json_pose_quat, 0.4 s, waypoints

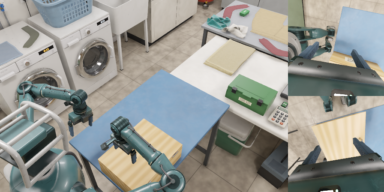R 344 -86 1072, 1 -1 -100, 0 100 -1, 105. L 312 218 1024, -21 -1 -98, 98 -1 -21, 105. Base. Camera -26 -599 2084, 49 49 -72, 68 -73 -4
{"right": {"position": [0.344, -0.086, 1.072], "rotation": [0.004, -0.002, 1.000, -0.004], "gripper": 0.105}, "left": {"position": [0.312, 0.218, 1.024], "rotation": [0.069, -0.707, -0.700, 0.077], "gripper": 0.105}, "base": [0.000, 0.000, 0.000]}

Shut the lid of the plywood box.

{"right": {"position": [0.335, -0.097, 1.074], "rotation": [0.002, -0.002, 1.000, -0.005]}, "left": {"rotation": [0.070, -0.707, -0.700, 0.076]}}
